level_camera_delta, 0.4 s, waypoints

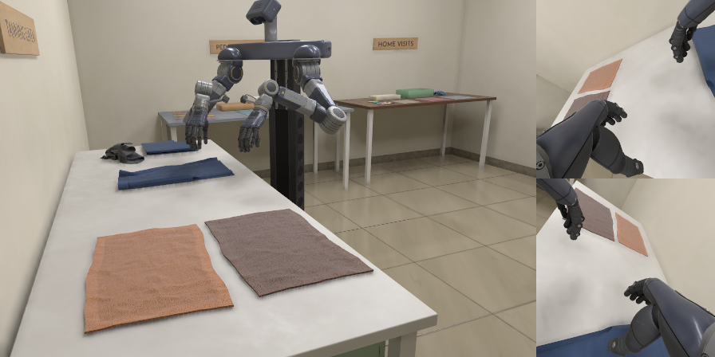R -278 339 1667, 0 100 0, -17 0 -99, 80, tips 15 -1 124, 21 95 126, 4 95 125, -12 95 122, -28 96 107. L -78 338 1585, 0 100 0, 55 0 83, 80, tips 15 1 125, 21 -94 126, 4 -94 125, -12 -95 121, -28 -96 107. Base. Camera 1301, -1 28 96, 100 3 0

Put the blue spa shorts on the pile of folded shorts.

R500499501500500500499t500500500i500500500m500499500r500500500l500500500 L500499501500500500499t500500500i500501500m500500500r500500500l500500500 B502509475
